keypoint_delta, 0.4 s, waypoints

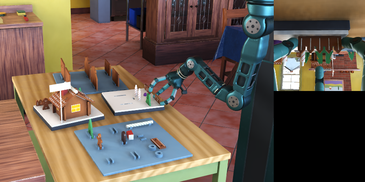R 109 723 1812, -75 61 -25, -2 -40 -92, 80, tips 0 -52 152, 47 27 152, -34 20 152. Base. Camera 783, 1 36 93, 100 -2 0

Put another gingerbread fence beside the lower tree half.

R500500500500511524500490476t500490500i508504500m483510501 B500500500
